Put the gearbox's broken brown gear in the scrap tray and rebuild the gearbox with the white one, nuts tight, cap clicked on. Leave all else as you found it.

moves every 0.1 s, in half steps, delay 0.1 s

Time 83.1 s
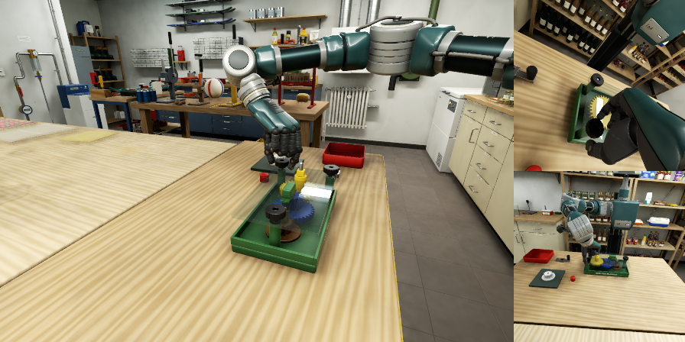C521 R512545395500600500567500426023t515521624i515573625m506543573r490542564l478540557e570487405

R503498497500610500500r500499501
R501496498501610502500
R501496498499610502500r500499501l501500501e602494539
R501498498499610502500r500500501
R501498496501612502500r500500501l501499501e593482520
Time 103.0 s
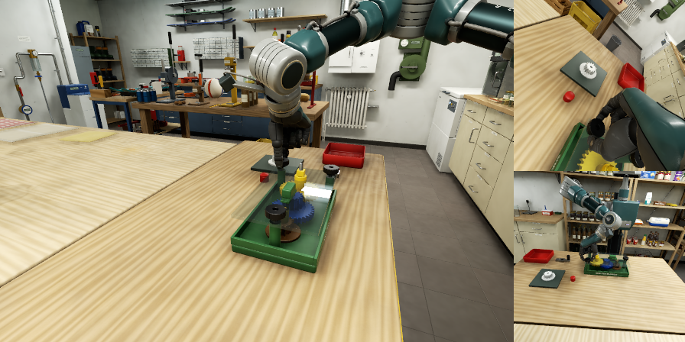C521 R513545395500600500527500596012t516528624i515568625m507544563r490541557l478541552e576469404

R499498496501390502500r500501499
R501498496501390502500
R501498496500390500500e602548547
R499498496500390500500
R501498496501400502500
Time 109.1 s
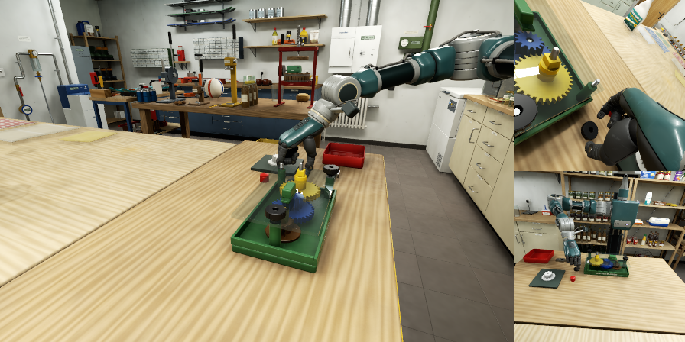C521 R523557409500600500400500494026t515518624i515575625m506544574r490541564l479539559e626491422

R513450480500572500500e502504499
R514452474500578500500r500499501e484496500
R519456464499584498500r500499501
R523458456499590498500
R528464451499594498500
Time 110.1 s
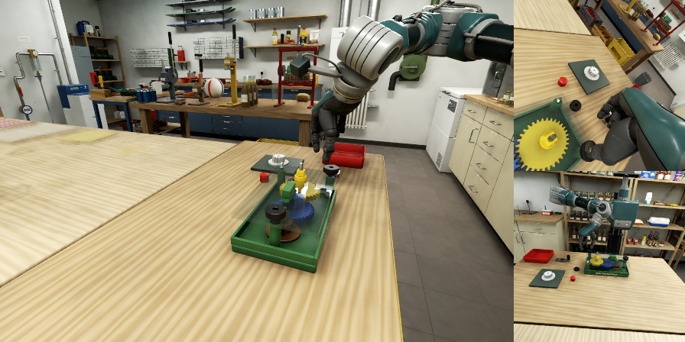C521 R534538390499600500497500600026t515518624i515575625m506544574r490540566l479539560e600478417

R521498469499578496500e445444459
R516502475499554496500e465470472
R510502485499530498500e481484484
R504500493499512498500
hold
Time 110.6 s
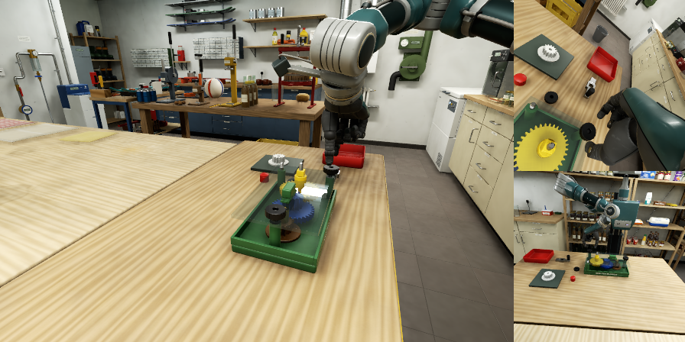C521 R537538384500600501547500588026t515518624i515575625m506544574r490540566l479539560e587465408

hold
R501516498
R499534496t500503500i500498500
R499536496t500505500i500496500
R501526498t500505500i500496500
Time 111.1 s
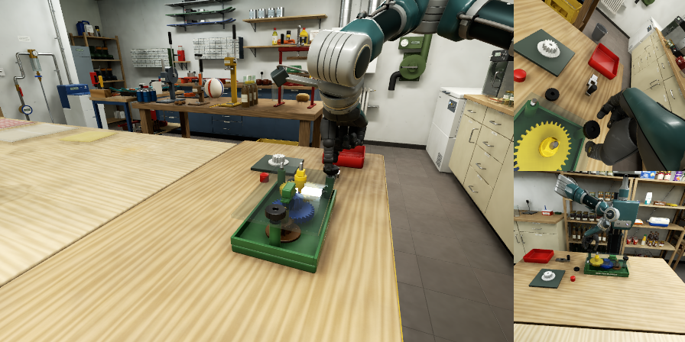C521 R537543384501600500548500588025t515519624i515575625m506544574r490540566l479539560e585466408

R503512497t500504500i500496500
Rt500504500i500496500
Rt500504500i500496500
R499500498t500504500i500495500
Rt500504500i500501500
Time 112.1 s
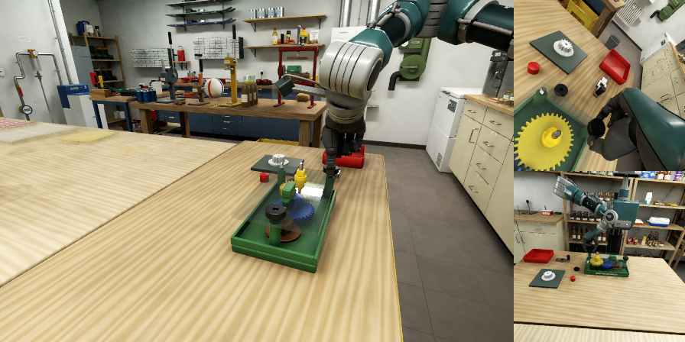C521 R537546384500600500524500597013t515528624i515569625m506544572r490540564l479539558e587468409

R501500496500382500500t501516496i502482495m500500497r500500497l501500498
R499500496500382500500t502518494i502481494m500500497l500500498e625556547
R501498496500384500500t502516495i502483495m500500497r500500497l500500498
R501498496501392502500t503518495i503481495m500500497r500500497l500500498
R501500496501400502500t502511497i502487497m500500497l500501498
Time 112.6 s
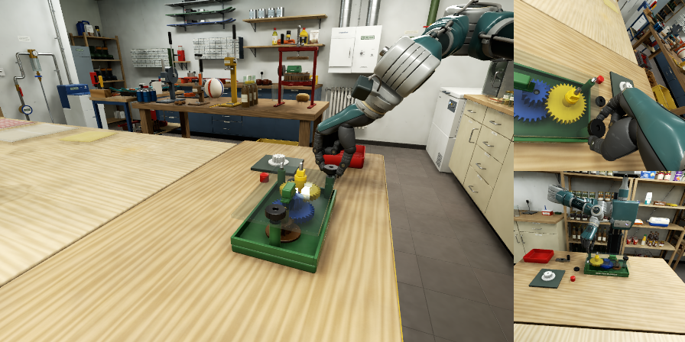C521 R538546385501600500425501566012t514529624i515568625m506544568r490540560l479539555e615477419

R498498494501408502500t502509498i502490498m500500497r500501497l500501498e591548500
R498498494501416502500i502489497m500500497l500501498
R498500494500420500500i502490498m500501498
R501500496500420500500t503512497i502488497r499501499l500501499
R501498496498420501500t503515496i502487497m500501499r499502499l500501499e511526501
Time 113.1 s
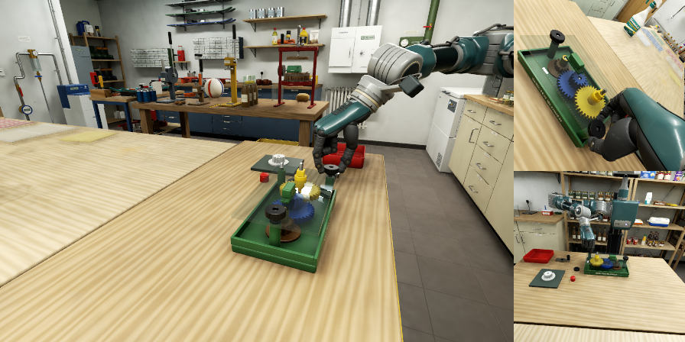C521 R537546385501600500400501491014t514527624i515567625m506545563r490541557l479541552e636489420

R500500494498422501500t503518495i502485496
R500500494500418500500t504520494i503483495
R500500494500412500500t504522493i503482494r500501500e461510509
R500500494500408500500t503523493i503481494
R500500494499398498500
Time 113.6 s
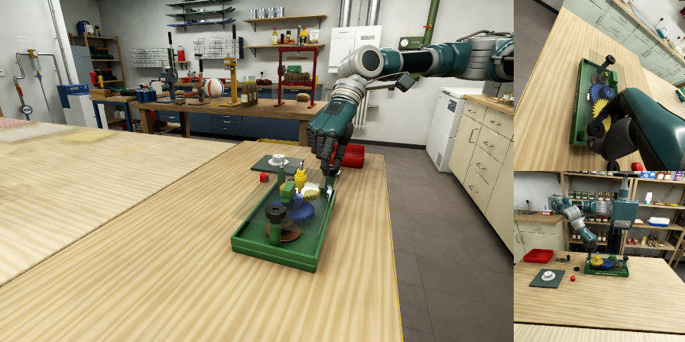C521 R537546385500600500435500424014t515527624i515566625m506545563r490543556l478542551e631492421

R500500492499386498500t502522493
R500500492499380498500
R502500491499380498500
R502500491499380498500e393488481
R502502491501380498500e400482475
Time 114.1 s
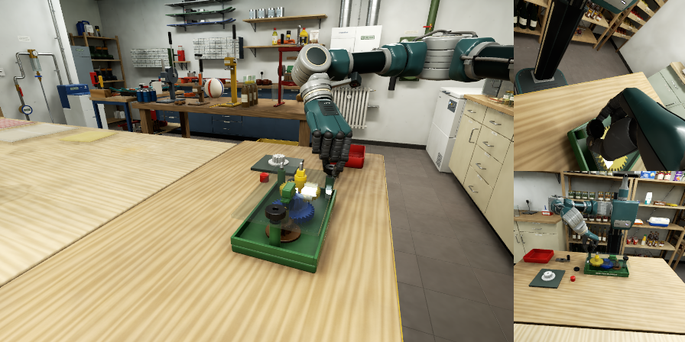C521 R537546385499600500534500406014t517527624i515566625m506545562r490543556l478542551e607491421

R502502493501380498500e412484472
R502502493501378498500e421480470
R500502494501378498500t498522493e435454466
R500502494503384497500t499518495i503485496e450456470
R502500493504420499500t499506499i501494499e472472481
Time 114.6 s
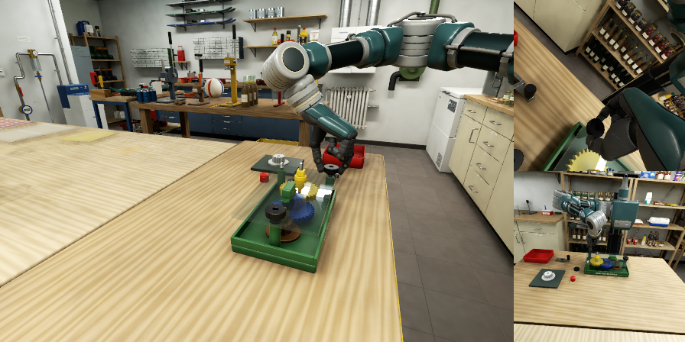C521 R537546384499600499599501489013t518528624i515567625m506545562r490543556l478542551e586484414

R502502493501460498500t500499500i500499500
R501502496t499498500i499500499e492492494
R501502496502496499500t499498500i500501500
Rt499498500i500501500
Rt499494500i500504500m500500501r500500501l500500501
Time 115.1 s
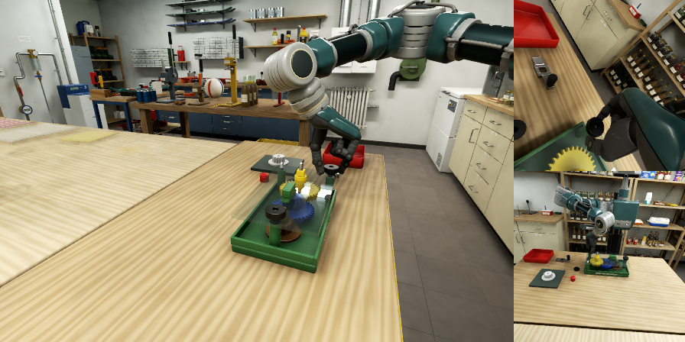C521 R537546384500600500599500516017t518525624i515569625m506545562r490543556l478542551e582479411

Rt498494500i500505500m500499505r500499502l500499504
Rt497494500i500503500m500498507r500498506l500499503
R501498498500504500500t497496500m500498508r500499504l501498505
R501498498500540500500m500500506l500500503
R501498498500584500500t499500500m500500504r500500502l500500503e522508513
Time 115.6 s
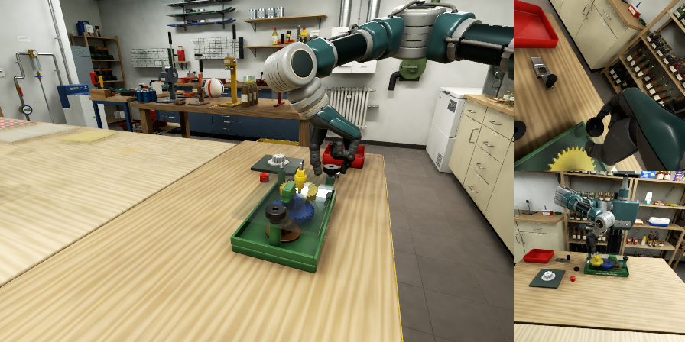C521 R537546384500600500599500512025t515518624i515573625m506543570r490541561l478540556e582479411

R502500499500606500500t500502500l500500502
R501498498500610500500m500500502r500500502e548510522
R501498498500610500500r500500502
R501498498500608500500r500500502l501500501
R501498498500608500500r500500502e583512525
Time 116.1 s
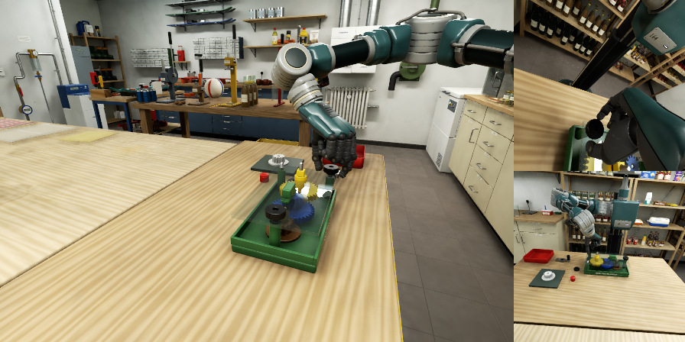C521 R537546384500600501564501423023t515520624i515573625m506543574r490541564l478540558e593482416

R501498498500610500500
R501498498500610500500r500499501l500499501e600514516
R501498498501608502500r500499501
R501498498501606502500e601516504
R503498497501606502500
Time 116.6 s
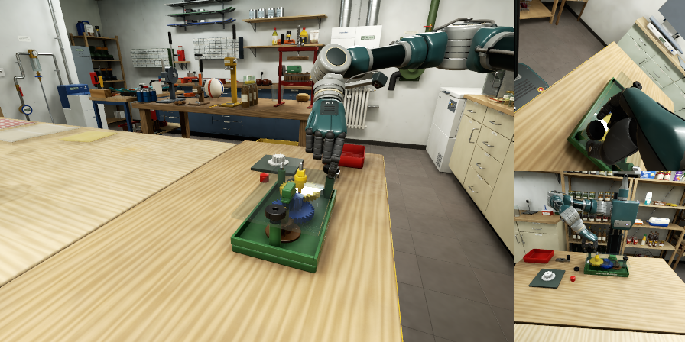C521 R537546384501600500468501405023t515520624i515573625m506543574r490540566l478539560e618485421

R501498496501596502500
R501498496499584502500
R501500496500580500500
R501500496500578500500
R501498496500578500500
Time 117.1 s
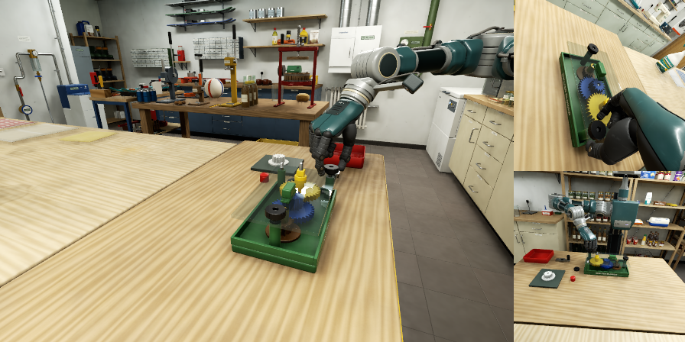C521 R538546384501600500408501461023t515520624i515573625m506543574r490540566l478539560e635490420

R501498498500580500500e496512501
R499498498500584500500
R499500498500588500500
R498498499500594500500
R499500498500600500500
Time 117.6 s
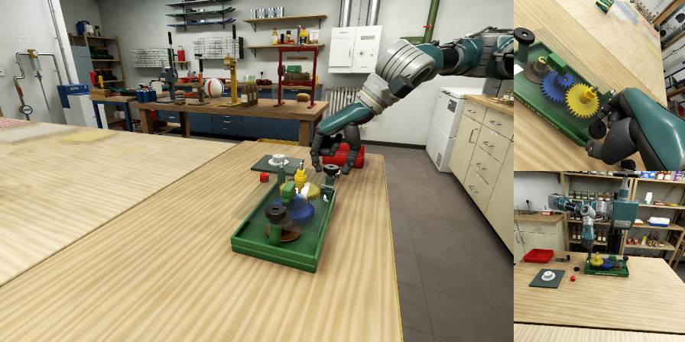C521 R538546384500600499407501537023t515520624i515573625m506543574r490540566l478539560e631490421

R499500498502606499500
R499500498501610498500
R499498498501610498500
R501498498501610498500e392462467
R503500497499610498500t500505500i500495500e407436455
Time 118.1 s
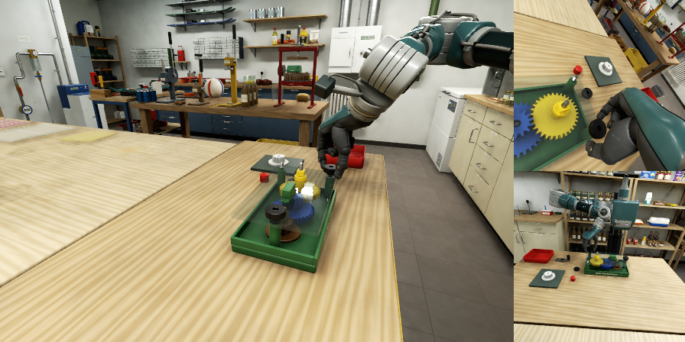C521 R537546384499600499481501598023t515520624i515573625m506543574r490540566l478539560e601483419

R503498497501612498500e425430452
R501496498501584498500t500505500i500495500e451458466
R501496498499538498500t500504500i500499500
Rt500504500i500499500
Rt500504500
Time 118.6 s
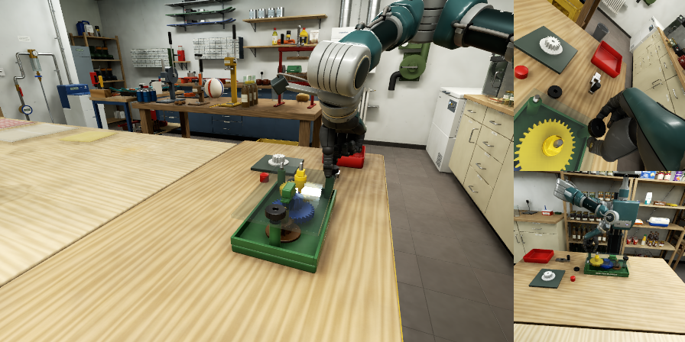C521 R537545384500600500547500588016t515526624i515571626m506543574r490540566l478539560e585471410

Rt500504500
R499500498500470500500t501503499i501494499
R499500498500422500500t501508497i502487497m500500497r500500498l501501498e542496516
R502498499500392500500t501513496i502482495r500500497
R501496498501384502500t500514496m500500497l501500497e594512534
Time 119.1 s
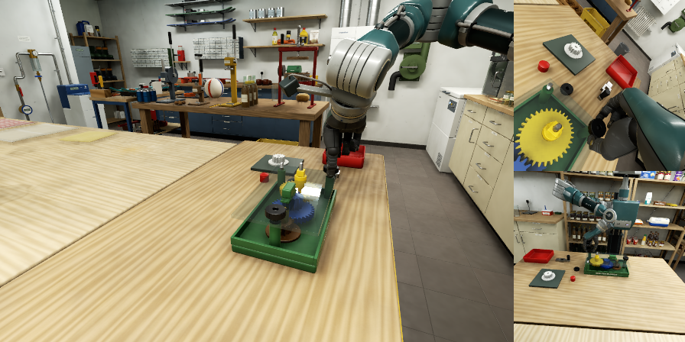C521 R537546384500600499511501599012t516529624i515568625m507543573r490540565l479539559e589470411

R501496496501382502500m500500497r500500497l501500497
R501496496501382502500m500500497r500500497e634544534
R501496498501388502500m500500497r500500497l500500498
R501496496501396502500m500500497r500500497l500500498
R499496496501404502500
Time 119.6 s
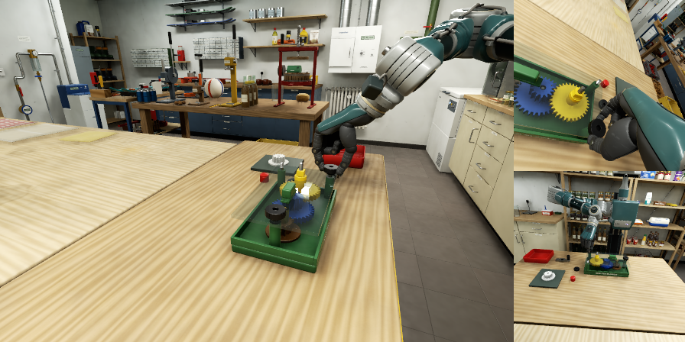C521 R538546384501600499418501557011t516529624i515567625m507543568r490540561l479540555e619479420

R499496496501414502500m500500497r500501497l500501498
R499496496501418502500
R497496497501420502500
R498496499499422502500m500501498r500501499l500501498
R499496498498422501500e501514502
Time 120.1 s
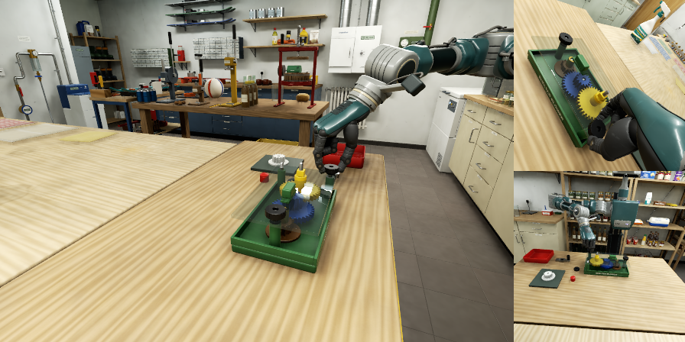C521 R538545385501600500402501482012t515528624i515566625m507543565r490541558l479541553e636490420

R499496496500420500500
R497496497500414500500i502488497m500501499r499501499e463510508
R497496497500410500500
R499496496500402500500
R498496494500390500500t498516495r500501499
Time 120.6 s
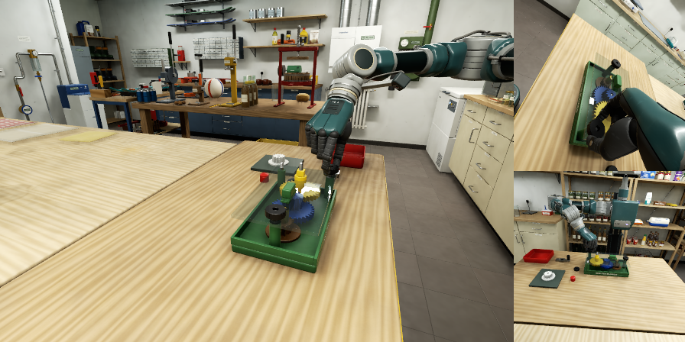C521 R537545385500600501444501417013t517528624i515566625m507545563r490542556l478541551e629492421

R498496494500384500500
R498496494499380498500
R498496494499380498500e392490484
R498496494499380498500e396482476
R500496494502380499500t496515496i502486496
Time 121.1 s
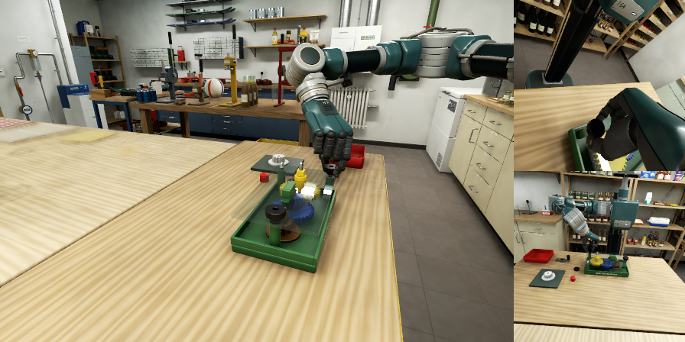C521 R537545385499600500546500411012t518529624i515567625m507545563r490543556l478541551e603490420

R500496494502380499500e417484471
R500496494501380498500e433454466
R500496494503380497500e445448467
R500496494504402499500t498507498i501492498e465466476
R500496494504444499500t500499500i500499500
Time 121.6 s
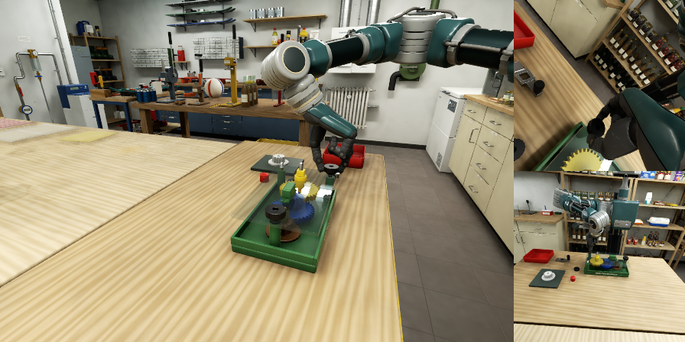C521 R537545385499600499600501500012t517530624i515568625m507545563r490543556l478541551e584482412

R501496496501478498500t500498500i500500499e492486492
R501498498501492498500t500498500i500501500
R501498498t500497500i500501500
Rt500497500i500501500
Rt499494500i500504500m500499504r500499504l500500502
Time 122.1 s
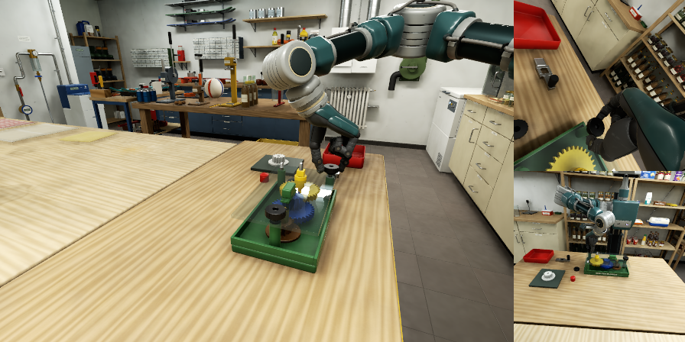C521 R537545384500600499598500517016t517527624i515571626m507545563r490543556l478541551e582478410

Rt498495500i500503500m500498507l500499503
Rt498496500i500501500m500499508r500498507l501498506
Rm500500507
R502498499r500500504l500500503
Rm499500503r500500502l500500502
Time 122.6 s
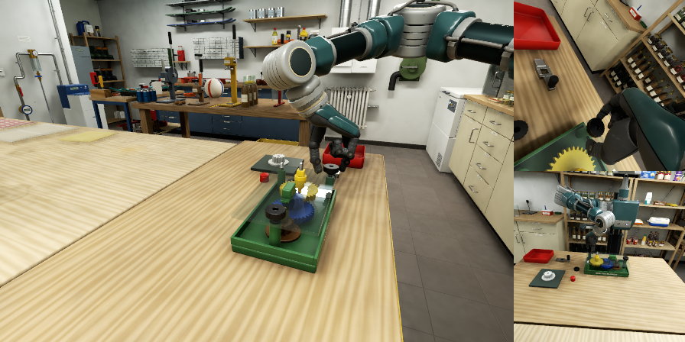C521 R537545384500600500598500517022t515521624i515573626m507544572r490541563l479539557e582478410

Rr500500502l500500502
hold
R501500496500508500500r500500502
R501500496500546500500l501500501
R501500498501588502500e523514515
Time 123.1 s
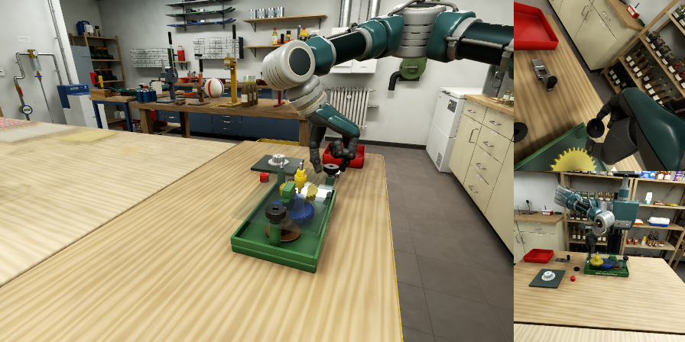C521 R537545384500600500599500511022t515521624i515573626m506544574r490541566l478539559e582479411

R502498499500606500500
R504498499500610500500e550510524
R503498497500610500500
R501498496500610500500e573512526
R501500498500610500500
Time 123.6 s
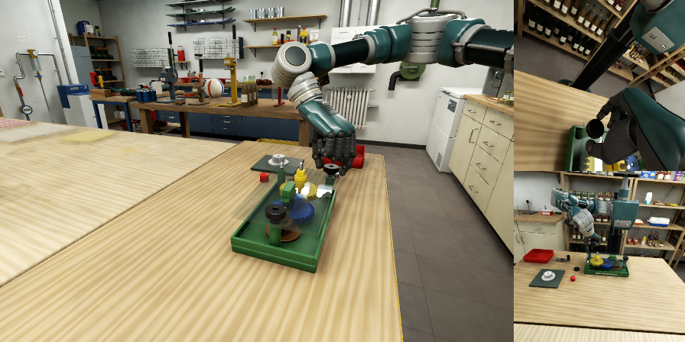C521 R537545385500600500563500422022t515521624i515573626m506544574r490541566l479539560e593482416

R501498498501608502500e593510520
R501498498501608502500
R503498495501610502500
R503500497501608502500e602516503
R501498498501604502500
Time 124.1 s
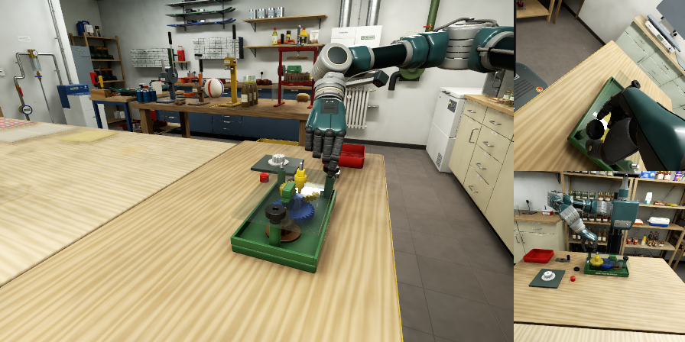C521 R537545385501600500465501406022t515521624i515573626m506544574r490541566l479539560e618485421

R501498496501594502500
R501498496499584502500
R501500496498578501500
R501500496500578500500e526522497
R501500496500578500500
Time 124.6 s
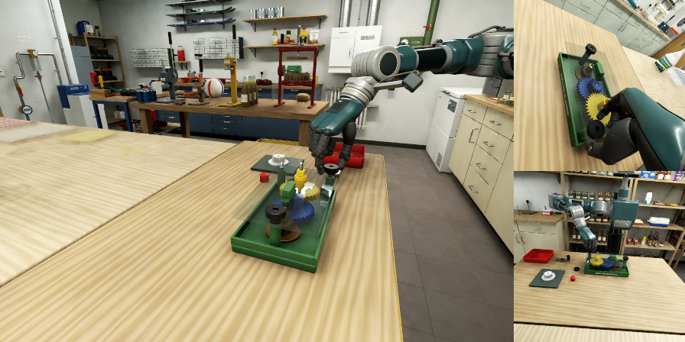C521 R537545385500600500408500462022t515521624i515573626m506544574r490541566l479539560e636490420

R501498498500580500500
R501498498500584500500e474500503
R499500496500588500500
R499500496500596500500
R499498498502602499500
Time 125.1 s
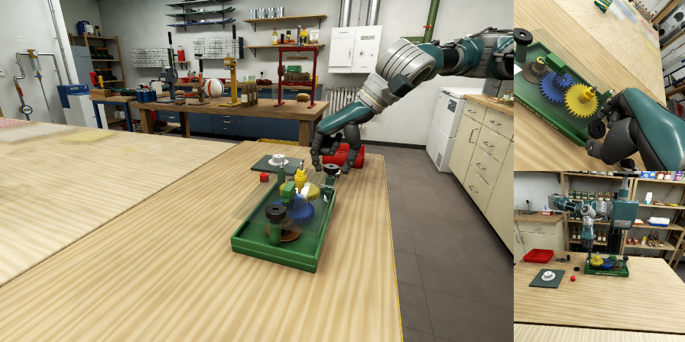C521 R538545384500600499408500539022t515521624i515573626m506544574r490541566l479539560e632491421

R499498498502606499500
R499500498499610498500e375462484
R501500498499610498500
R501500498501610498500i500498500e394458467
R503500497501612496500t500504500i500495500e408444459
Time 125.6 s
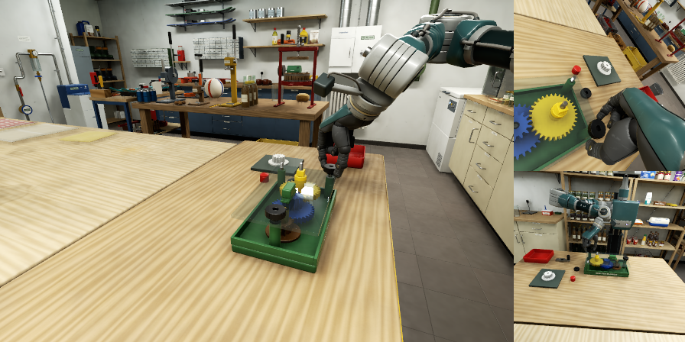C521 R537545384499600499483501598022t515521624i515573626m506544574r490541566l479539560e601482418

R503498497501610496500i500495500e425436452
R501498498501578498500i500494500e453454465
R501496498500534500500t500503500i500499499
R503498497500508500500t500503500i500499499
Rt500503500
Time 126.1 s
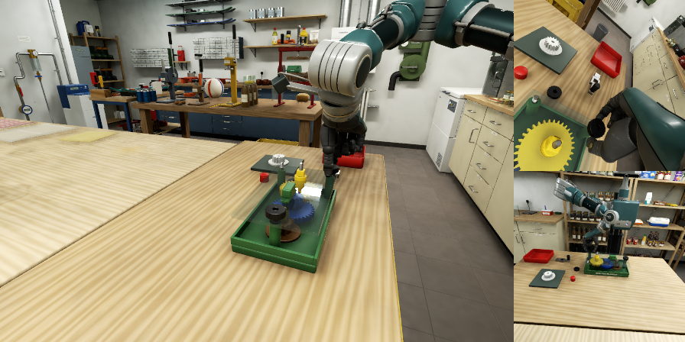C521 R537545385499600500547500588016t516525624i515570625m506544574r490541566l479539560e585470409

Rt500503500i500501500
R499498498500464500500t500503499i500496499r500500499
R500498500500416500500t500508498i501490498m500500497r500500497l500500498e548496518
R502498499500390500500t501513496i502483496
R503498497500384500500i502486497m500500497r500500497l500500497e597514536
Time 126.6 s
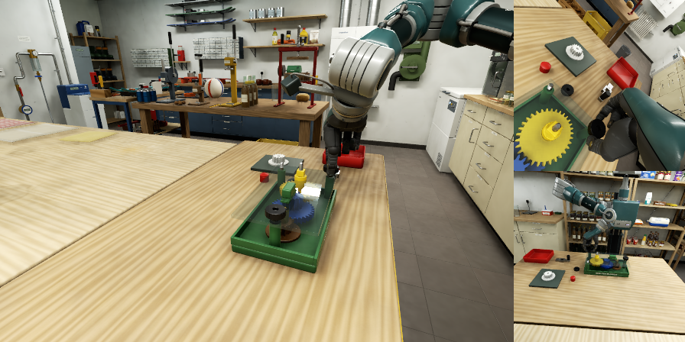C521 R537545385500600500509500600014t517527624i515568625m506544572r490541565l479539559e590470411

R503498497500382500500t499514496m500500497r500500497
R503498495500382500500m500500497r500500497l501500498
R501498498501388502500m500500497r500500497l501501498e635560523
R501498498501398502500i501486496m501500497r500500497l501501498
R501498498501406502500
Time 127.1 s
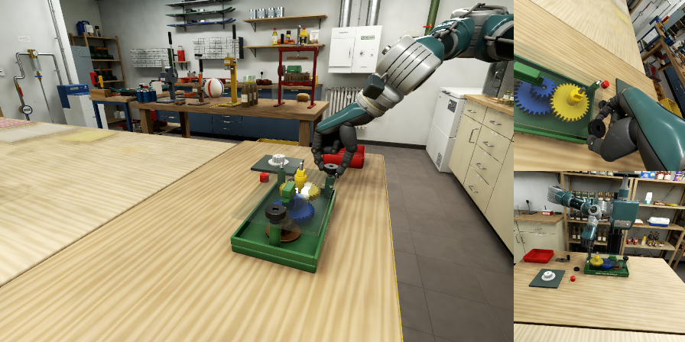C521 R537545384501600500417501556013t517528624i516567625m506544568r490541560l479540555e620479420

R499498498499412502500m500500497r500501497l500500498
R499496498499418502500
R500496500498420501500m500501497l500500498
R498498501498422501500e510520499
R498498499499422502500t498514496r499501499l500501499
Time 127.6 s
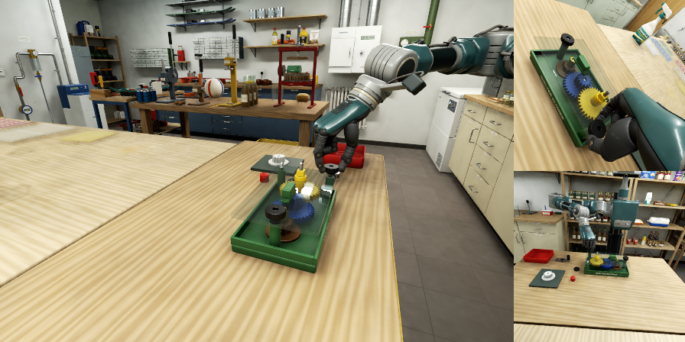C521 R538545384501600500402501480013t517528624i515567625m506544564r490541557l479540552e637490420

R498496501499420502500e483508505
R498496501500416500500e465508508
R498498499500410500500e446508508
R498498499498402501500
R497496497498392499500
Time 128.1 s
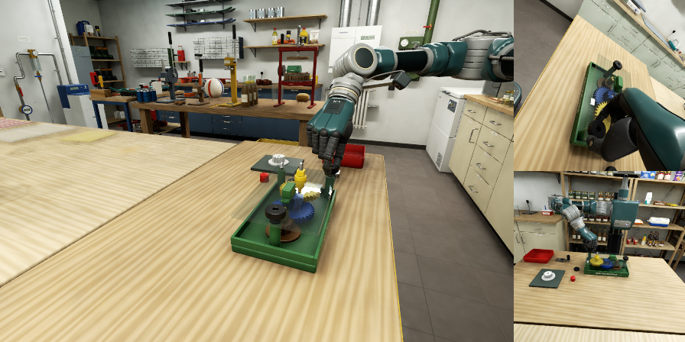C521 R538545385500600501446501416013t517527624i515567625m507545563r490542557l478541552e629492421

R495496497499384498500
R495496497500380500500
R496496495498380501500e394490483
R496496495499382498500e402478477
R496496495499382498500t496514496r500501499l500501499
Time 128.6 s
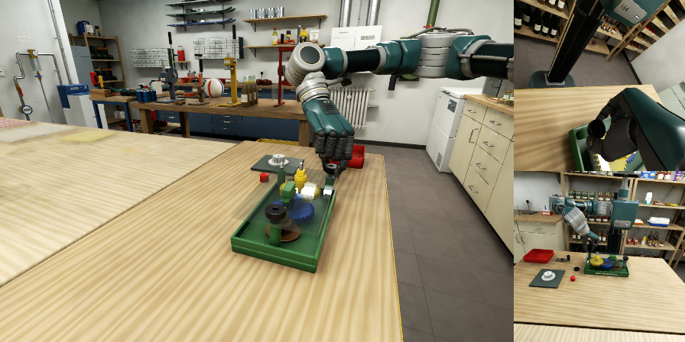C521 R538545385500600500549500413013t517527624i515567625m507545563r490542557l478541552e603490420

R498496494500380500500e424486473
R498498492500380500500e437452467
R498496492502382499500i503487497e447444467
R500496494501408498500t498506499i501494499e469470479
R500498494499450498500t500499500i499500500
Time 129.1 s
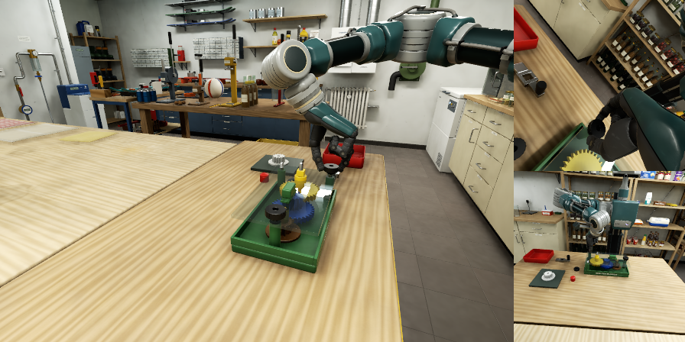C521 R537545385499600500600501503013t517528624i516568625m507545563r490543556l478542551e584481412

R500498494500480500500i499501500
Rt500498500i500501500
Rt500498500i500501500
Rt500497500i500502500
Ri500502499
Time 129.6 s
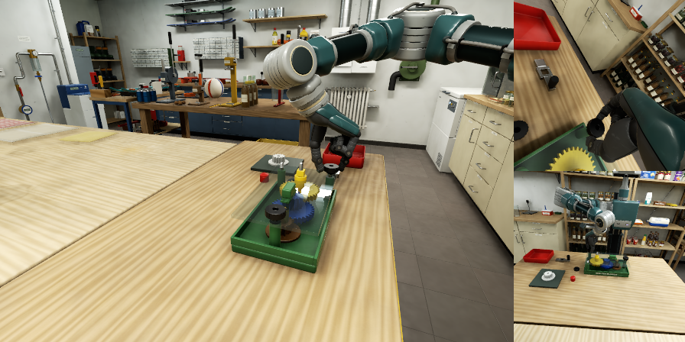C521 R537545385500600500598500517018t517525624i515571625m507545563r490543556l478542551e582480411

hold
R501498498500530500500
R501498498500574500500t499498500m500499505r500498504l500500503e517506510
R502500499500602500500i500501501m500498507r500499504l501498505
R502498499500608500500t499498500m500499509r500498507l501497506e543512521
R501498498500608500500l500499503
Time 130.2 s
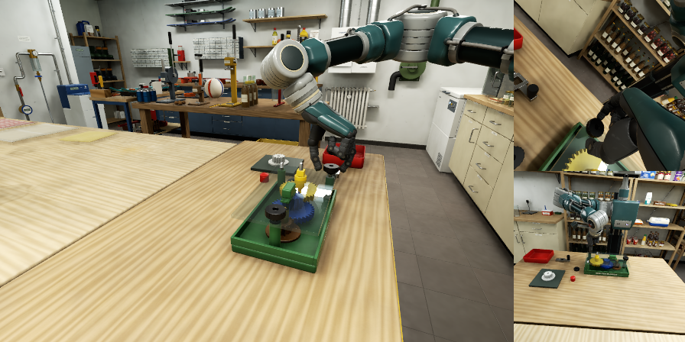C521 R537545385500600500596500471021t516522624i515573625m507543567r490541559l478542553e586481413

R501498496500610500500t499499500m499501504r500500503l500500502e569508525
R503500497500610500500r500500502l500500502
R503498497500610500500r500500502e593510522
R501498498501610502500m500500501r500500502
R501498498501608502500r500500502l501500501
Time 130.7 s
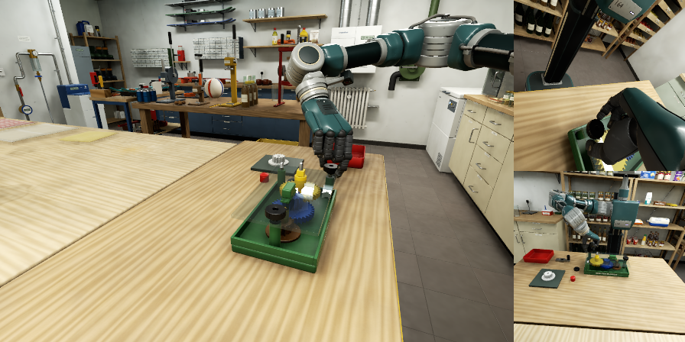C521 R537545385501600500524500403023t515521624i515573625m506544573r490541564l478540558e605484420

R501500498501608502500e601516506
R501500496501606502500l501499501
R503498495501598502500
R501498496501590502500
R501498496500584500500
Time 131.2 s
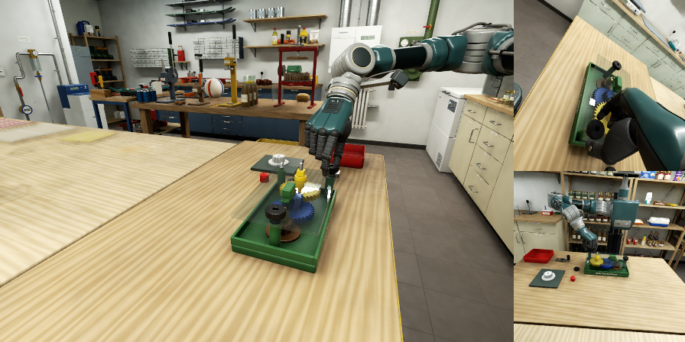C521 R537545385501600500432501427022t515521624i515573625m506543574r490541566l479539560e630488421

R501498496498580501500
R501500496500578500500
R501500498500580500500e504510501
R499498498500582500500
R499500498500584500500
